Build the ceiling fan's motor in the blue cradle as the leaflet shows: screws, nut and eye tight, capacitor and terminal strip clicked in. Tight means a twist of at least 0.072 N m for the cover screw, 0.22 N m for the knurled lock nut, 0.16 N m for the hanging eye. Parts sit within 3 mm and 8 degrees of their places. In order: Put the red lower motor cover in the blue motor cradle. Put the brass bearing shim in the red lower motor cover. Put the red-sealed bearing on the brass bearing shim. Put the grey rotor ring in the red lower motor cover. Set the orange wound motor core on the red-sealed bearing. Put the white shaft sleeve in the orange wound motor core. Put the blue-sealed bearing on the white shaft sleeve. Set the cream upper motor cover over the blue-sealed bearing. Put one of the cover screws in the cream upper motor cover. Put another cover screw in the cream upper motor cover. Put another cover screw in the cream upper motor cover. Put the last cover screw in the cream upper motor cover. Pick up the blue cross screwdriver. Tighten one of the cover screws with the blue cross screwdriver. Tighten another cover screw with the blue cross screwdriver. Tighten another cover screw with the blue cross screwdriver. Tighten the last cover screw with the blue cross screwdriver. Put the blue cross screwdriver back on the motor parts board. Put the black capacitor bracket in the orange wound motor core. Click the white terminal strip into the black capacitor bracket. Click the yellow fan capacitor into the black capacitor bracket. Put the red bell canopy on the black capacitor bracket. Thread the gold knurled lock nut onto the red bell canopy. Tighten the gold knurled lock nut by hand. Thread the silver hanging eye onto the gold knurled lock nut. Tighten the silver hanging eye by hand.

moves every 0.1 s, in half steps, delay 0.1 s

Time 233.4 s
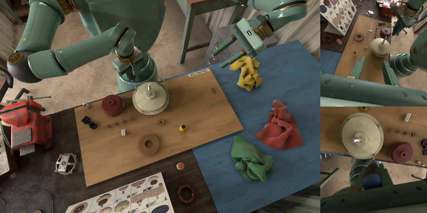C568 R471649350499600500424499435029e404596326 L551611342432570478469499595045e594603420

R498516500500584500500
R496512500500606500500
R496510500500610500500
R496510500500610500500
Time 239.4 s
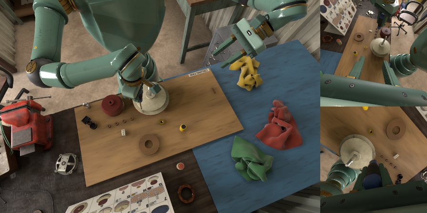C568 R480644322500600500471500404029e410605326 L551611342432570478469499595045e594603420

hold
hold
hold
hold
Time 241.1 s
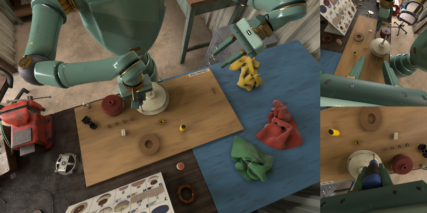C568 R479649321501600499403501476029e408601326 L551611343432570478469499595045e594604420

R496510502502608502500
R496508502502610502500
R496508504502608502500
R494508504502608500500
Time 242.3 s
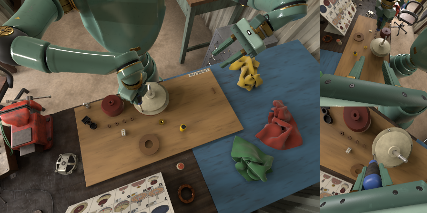C568 R479649322501600499555500583029e408578328 L551611342432570478469499595045e594604420

R500508506502610502500
R500508506502610502500
R500508504502610502500
R500508504502610502500
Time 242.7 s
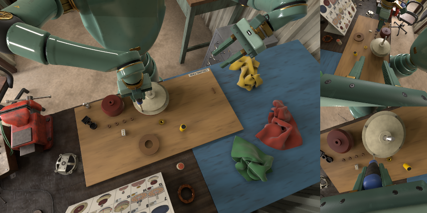C568 R479648323501600499598499518029e411570330 L551611342432570478469499595045e594604420

R500508502502608502500
R500506502502608502500
R500506500502610502500
R500506500502610502500
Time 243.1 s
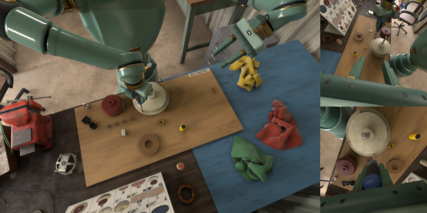C568 R480648322501600499582499442029e415562334 L551611342432570478469499595045e594604420

R498506498502610502500
R498506502500584502500
R496506502500542502500
R496506502500512502500
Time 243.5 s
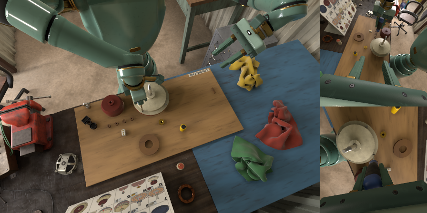C568 R481648322501600500528499404029e420556338 L551611342432570478469499595045e594604420

hold
R496506502
R498496500500500500500
R498488502500498502500
R498486504500470504500
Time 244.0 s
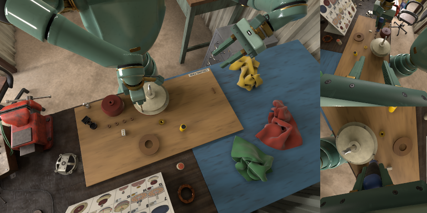C568 R480648322502600500525499403029e420555339 L551611342432570478469499595045e594604420

R496490506500424502500
R494496506500390500500
R496500502502378500500
R498500504500378502500
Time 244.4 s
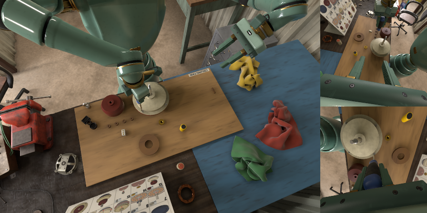C568 R480646322500600500567499425029e416558336 L551611342432570478469499595045e594603420

R498500502500378500500e483538481
R496500502500378500500
R496500500502376500500
R496498500500378500500
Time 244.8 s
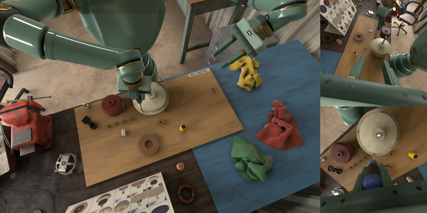C568 R479647323500600500600500505029e411567331 L551611342432570478469499595045e594604420

R496498498500378500500
R498498498500378500500
R498500496500378500500
R500500498500378500500
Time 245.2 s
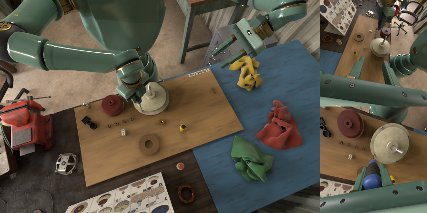C568 R478646322500600500558500581029e408577328 L551611342432570478469499595045e594604420

R498500500498378500500
R500498500498376500500
R502498496500378500500
R506500496500378502500
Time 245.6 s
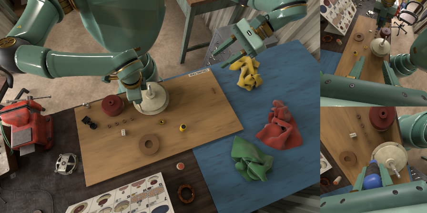C568 R478646322500600500473500596029e406586326 L551611342432570478469499595045e594604420

R502500500498378500500
R504498502498378500500
R504498500500376500500
R504500500500376500500
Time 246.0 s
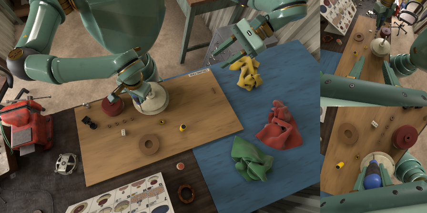C568 R479646321500600500404500528029e408596326 L551611342432570478469499595045e594604420

R504500500500378500500
R502498504498378500500
R502498506498378500500
R504498502500376500500
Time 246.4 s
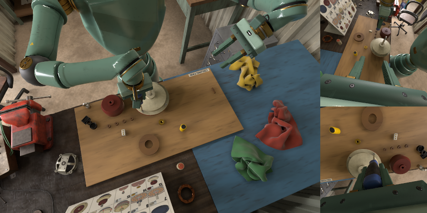C568 R480646321500600500412500452029e409602326 L551611342432570478469499595045e594604420

R502500502500378500500
R500500504500378500500
R498498506498378500500
R500500506498400500500
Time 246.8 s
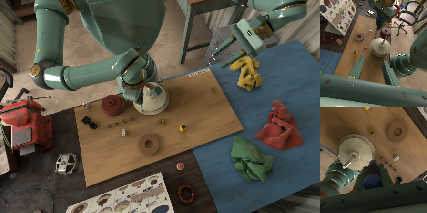C568 R480647321500600500483500402029e411610327 L551611342432570478469499595045e594604420

R500504502500440500500e504512504
R498504502500474500500
R498500500
hold
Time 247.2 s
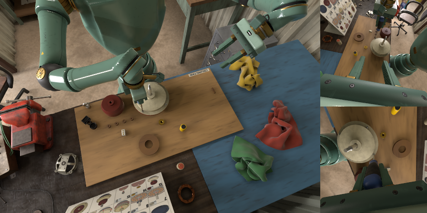C568 R480647322500600500532500405029e412614328 L551611342432570478469499595045e594603420

hold
hold
R500500502
R500506502
R500510502
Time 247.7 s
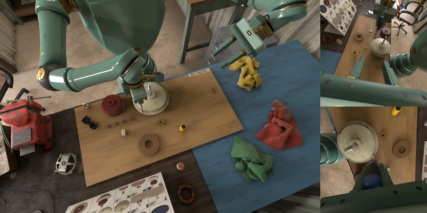C568 R480647322501600500533500406029e412614328 L551611342432570478469499595045e594604420

R500512500
R500512500500524500500
R502512498502566500500
R502512496502596500500
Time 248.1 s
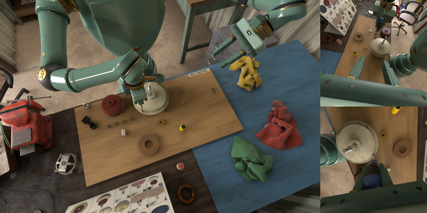C568 R480649322500600499527499404029e412614328 L551611342432570478469499595045e594603420

R500510496502608500500
R496510500500610498500
R496508500500608498500
R498508498502610500500
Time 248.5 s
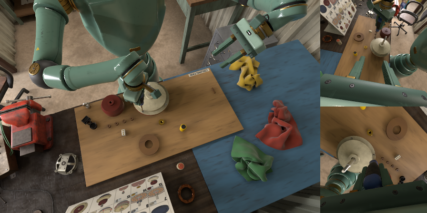C568 R480649321500600500455500411029e410607327 L551611342432570478469499595045e594604420

R498508500502612500500
R496508500502610500500
R496508500502608500500
R496508502502610500500
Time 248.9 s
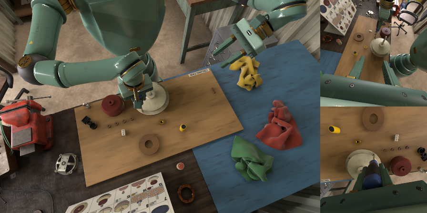C568 R480649321500600499405500469029e408599326 L551611342432570478469499595045e594604420

R494508502502610500500
R496508502502610500500
R496508504502610500500
R496508504502610500500
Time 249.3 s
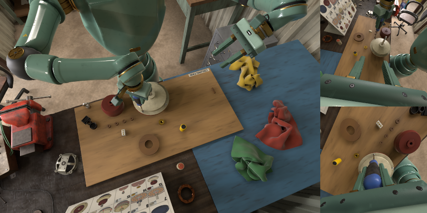C568 R479649321500600499411501546029e407592326 L551611342432570478469499595045e594604420

R496510504502610500500
R496508504502610500500
R496508506502608500500
R496508506502608500500
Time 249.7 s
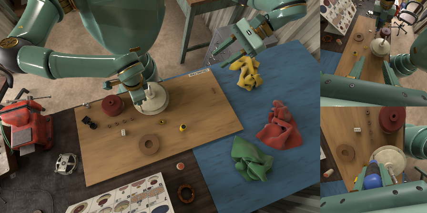C568 R479649321501600499480501598029e407582327 L551611342432570478469499595045e594604420

R500508504502610502500
R500508504502610502500
R500508504502610502500
R498510506500610500500
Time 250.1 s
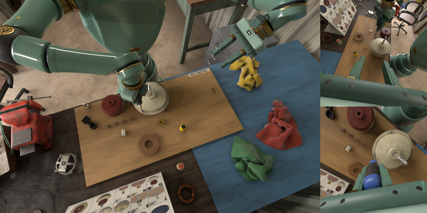C568 R479649322500600500547500588029e409577328 L551611342432570478469499595045e594604420

R498508502502610500500
R498508502502610500500
R500508502502610502500
R500508504500610502500
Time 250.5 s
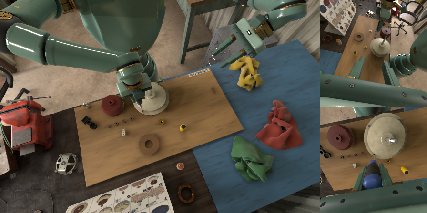C568 R479649322501600500596499528029e411569331 L551611342432570478469499595045e594604420

R500508504500610502500
R500506500502610502500
R500506498502610502500
R498506498502608502500
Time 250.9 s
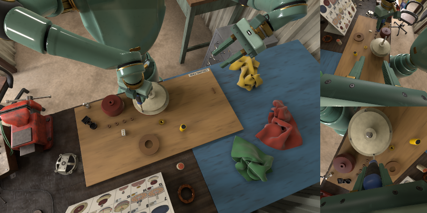C568 R480649322501600499588498452029e415561334 L551611342432570478469499595045e594604420

R498506500500610502500
R496506500500588502500
R498506500500544504500
hold
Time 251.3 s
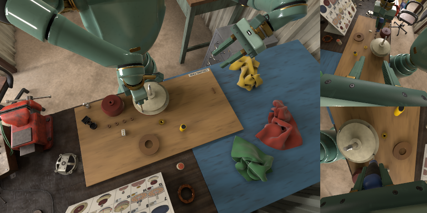C568 R481649322502600499533499406029e420555339 L551611342432570478469499595045e594604420

hold
hold
R496492502500500500500
R496486500502492502500
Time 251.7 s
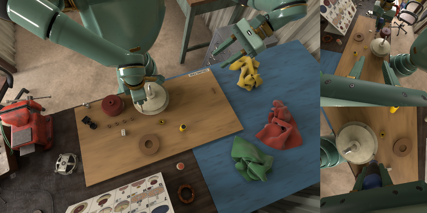C568 R481649322501600499528499404029e421554340 L551611342432570478469499595045e594604420

R494486500502450502500
R496494504500406502500
R496500504500382500500
R496500504500378500500
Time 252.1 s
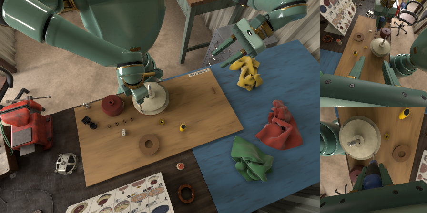C568 R480647322500600500568500427029e416559336 L551611342432570478469499595045e594604420

R496500504500378500500
R496498504500380500500
R498498502500376502500
R498498500500376502500
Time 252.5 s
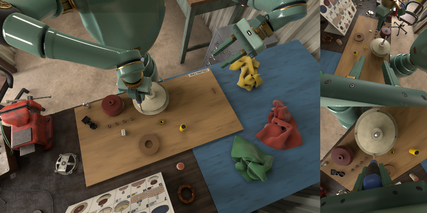C568 R479647323500600500600500496029e412566332 L551611342432570478469499595045e594604420

R496500498500376500500e486538486
R496500496502380500500
R496500498500378500500
R500498496500378500500
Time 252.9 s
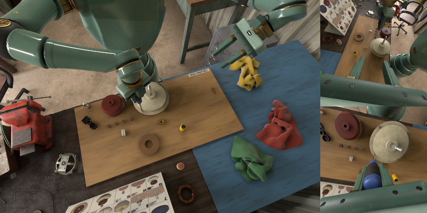C568 R479647322500600500565500576029e408575329 L551611342432570478469499595045e594604420

R500498496500376500500
R500500496500376500500
R500500500498378500500
R502500500498378500500
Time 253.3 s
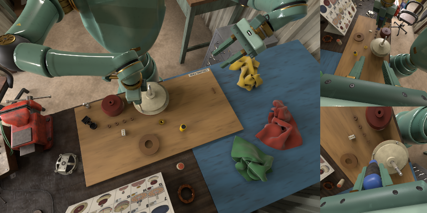C568 R478647321500600501482500598029e407584327 L551611342432570478469499595045e594604420

R504498498500376500500
R504498498500376500500
R504500502498378500500
R504500502498378500500
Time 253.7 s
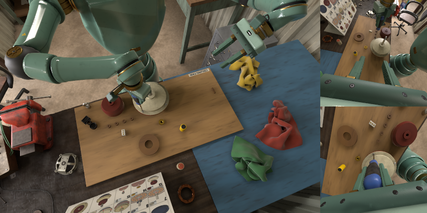C568 R479647321500600501412500547029e407593326 L551611342432570478469499595045e594604420

R504498500500378500500
R504498500500376500500
R502500504498378500500
R502500504498376500500
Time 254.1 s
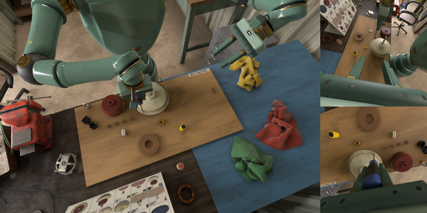C568 R480647321500600500408500461029e409600326 L551611342432570478469499595045e594604420

R502498502500378500500
R502498504500376500500
R500500506498378500500e512544510
R498500506498386500500
